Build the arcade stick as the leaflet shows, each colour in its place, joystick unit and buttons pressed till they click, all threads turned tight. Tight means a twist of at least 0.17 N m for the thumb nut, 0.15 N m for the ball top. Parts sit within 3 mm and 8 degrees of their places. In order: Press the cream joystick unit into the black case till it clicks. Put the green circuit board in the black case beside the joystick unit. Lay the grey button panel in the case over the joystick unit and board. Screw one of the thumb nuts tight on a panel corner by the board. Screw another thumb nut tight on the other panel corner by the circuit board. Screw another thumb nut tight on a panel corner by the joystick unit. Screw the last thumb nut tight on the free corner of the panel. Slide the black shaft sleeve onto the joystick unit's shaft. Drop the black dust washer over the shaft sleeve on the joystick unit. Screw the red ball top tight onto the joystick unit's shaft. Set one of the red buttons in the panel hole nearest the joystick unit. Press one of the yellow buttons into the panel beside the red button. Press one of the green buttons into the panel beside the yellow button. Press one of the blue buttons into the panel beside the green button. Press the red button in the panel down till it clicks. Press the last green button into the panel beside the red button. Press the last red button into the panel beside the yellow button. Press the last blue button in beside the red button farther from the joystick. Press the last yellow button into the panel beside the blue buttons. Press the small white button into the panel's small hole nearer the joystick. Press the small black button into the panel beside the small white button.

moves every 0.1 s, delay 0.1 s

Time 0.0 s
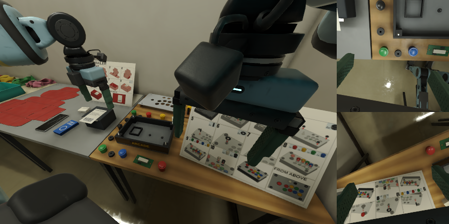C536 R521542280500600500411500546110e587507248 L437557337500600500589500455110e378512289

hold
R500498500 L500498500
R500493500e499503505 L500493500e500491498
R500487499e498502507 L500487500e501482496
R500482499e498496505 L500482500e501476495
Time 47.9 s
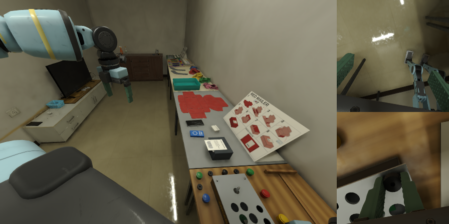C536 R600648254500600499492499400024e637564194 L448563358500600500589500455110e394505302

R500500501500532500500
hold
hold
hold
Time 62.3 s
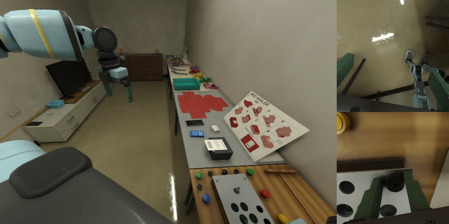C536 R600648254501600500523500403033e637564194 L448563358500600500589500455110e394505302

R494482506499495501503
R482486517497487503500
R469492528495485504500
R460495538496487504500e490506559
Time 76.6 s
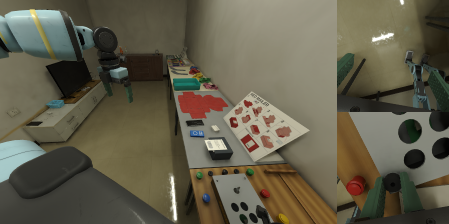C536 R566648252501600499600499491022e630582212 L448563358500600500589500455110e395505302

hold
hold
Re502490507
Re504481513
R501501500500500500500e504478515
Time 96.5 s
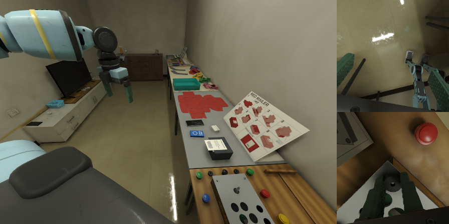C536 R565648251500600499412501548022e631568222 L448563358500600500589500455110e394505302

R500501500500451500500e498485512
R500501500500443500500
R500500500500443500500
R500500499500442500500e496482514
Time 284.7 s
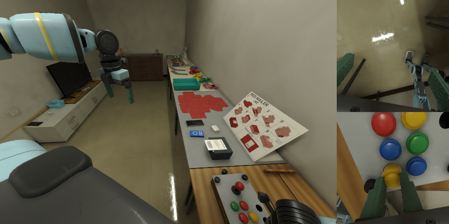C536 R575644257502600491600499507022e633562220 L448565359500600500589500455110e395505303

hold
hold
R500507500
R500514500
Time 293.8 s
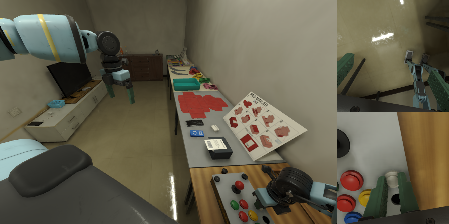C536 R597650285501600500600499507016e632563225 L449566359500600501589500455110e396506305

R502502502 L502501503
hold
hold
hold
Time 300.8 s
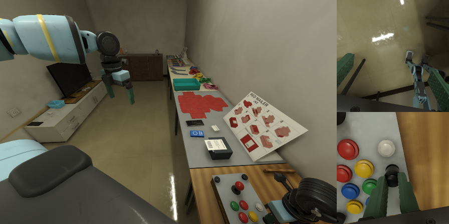C536 R597642273501600500600499507016e635559214 L448566359500600500589500455110e395506304

R499507500
hold
hold
hold
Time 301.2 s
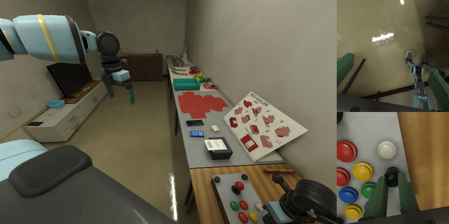C536 R597645273501600500600499507016e635561214 L448566359500600500589500455110e395506304

R501507500
R501515500
R500516500
R500514500e498503505
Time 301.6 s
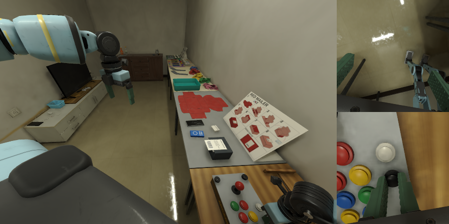C536 R597648273501600500600499507016e635562215 L448566359500600500589500455110e395506304

R500516500
R500520500
R500515500
R500508500
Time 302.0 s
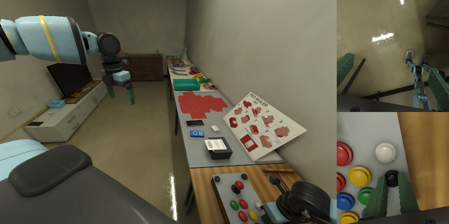C536 R598650274501600500600499507016e635562217 L449566360500600500589500455110e396506305

R500503500
R500498500
R500497501
hold
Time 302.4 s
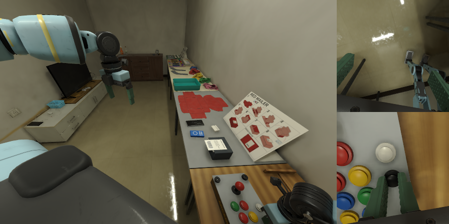C536 R597649273501600500600499507016e634562215 L448566359500600500589500455110e395506303

hold
hold
R500499501500500500510
L500501500
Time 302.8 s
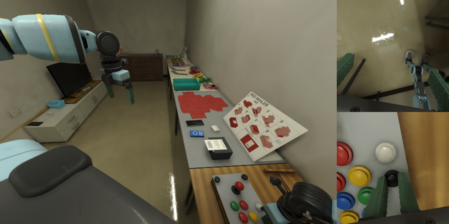C536 R597649273501600499600499507016e634562215 L448565359500600501589500455110e395505303

R500492499
R499484497499500500508
R497475493
R494469487500500500510
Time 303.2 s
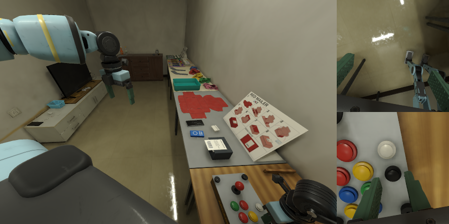C536 R597645273501600499600499507034e635560215 L448566359500600500589500455110e395505304

R491465482
R490463480500500500508e504482484
R490465481
R491471483499500500507
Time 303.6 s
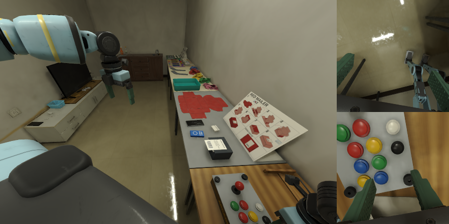C536 R593628265501600500600499507052e637554208 L448566359500600500589500455110e395505304

R493483487
R496495491
R498500495
hold
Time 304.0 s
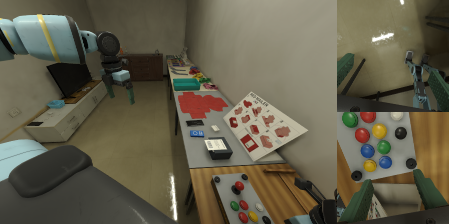C536 R590622260501600500600499507059e638551203 L448566359500600500589500455110e395505304

hold
hold
hold
hold
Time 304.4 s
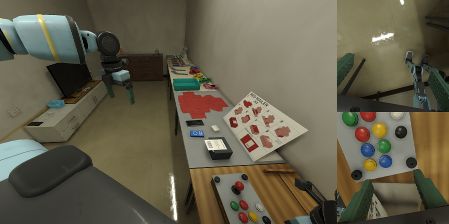C536 R590622260501600499600499507059e638551203 L448566359500600500589500455110e395505304

hold
hold
hold
hold
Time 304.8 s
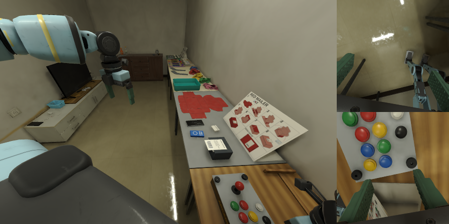C536 R590622260501600499600499507059e638551203 L448566359500600500589500455110e395505304

done
